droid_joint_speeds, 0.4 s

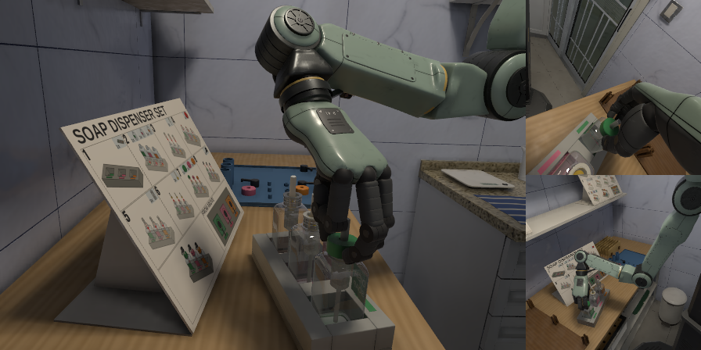R joints -36 14 90 39 -110 -93, 358 343 143, 0 1 -100, -77 64 1, 36, tips 20 28 148, 31 82 150, 8 84 150, -14 49 80. Torso joints 795. Base. Camera 295 766 341, 36 -89 -28, -92 -39 4

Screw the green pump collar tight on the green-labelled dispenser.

[0.00, 0.00, 0.00, 0.00, 0.00, -0.01, 0.82, 0.003, 0.019, -0.005, -0.002, -0.016, -0.003, 0.000, -0.008, -0.003, 0.000, 0.000, -0.008, 0.000, 0.000, 0.000, 0.000]
